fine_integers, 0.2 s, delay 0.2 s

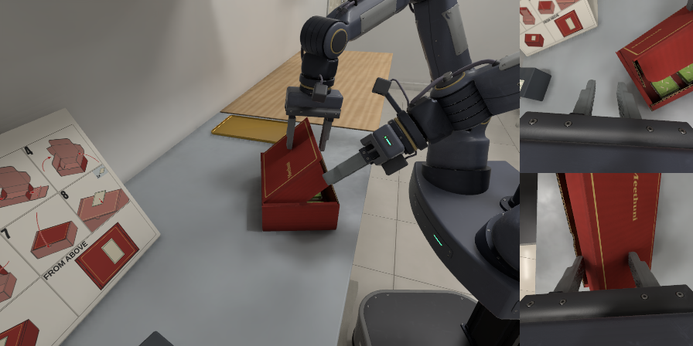R 473 -43 138, 10 0 -100, 99 3 10, 62. L 441 128 159, 79 -2 -61, -38 -80 -47, 30. Base. Camera 550 616 468, 4 -85 -53, -100 -3 -2
47288,-4251,13778,21335,22069,1023,6223,44114,12797,15901,-24616,8375,-12202,3015,0,0,0

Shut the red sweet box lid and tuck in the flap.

46038,-4308,10367,19750,20402,3959,6191,45285,13837,16952,-20720,14340,-9236,3015,-13,6,-2
